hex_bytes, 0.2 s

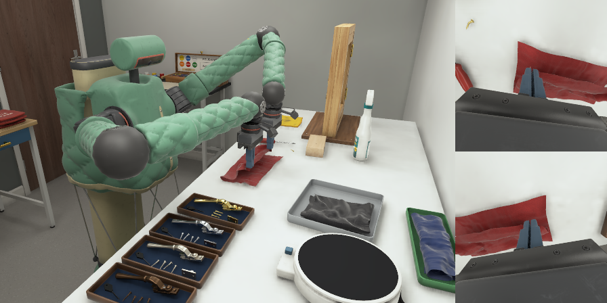R 79 493 1067, 0 100 -1, -45 -1 -89, 2. L 169 494 1242, -1 100 0, -45 0 -89, 2. Base. Camera 558, 0 39 92, 100 0 0

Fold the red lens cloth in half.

85D7F88B7800800800FA78607F88B4800800800F2C800800800
